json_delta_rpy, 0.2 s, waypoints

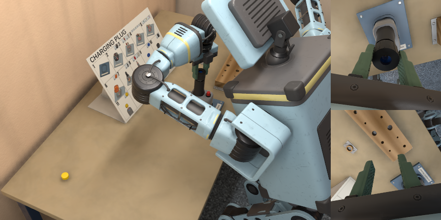R 395 -255 228, 0 -1 -100, -97 23 0, 40. L 395 -1 184, 0 0 -100, -29 -96 0, 39. Base. Camera -183 931 1091, 44 -55 -71, -78 -63 0

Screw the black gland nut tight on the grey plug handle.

{"right": {"position": {"x": 0.1, "y": -0.2, "z": -0.5}}, "left": {"position": {"x": -0.2, "y": 0.0, "z": -0.9}, "rotation": {"roll": 0.5, "pitch": -0.1, "yaw": -28.2}, "grip": 0.00}}
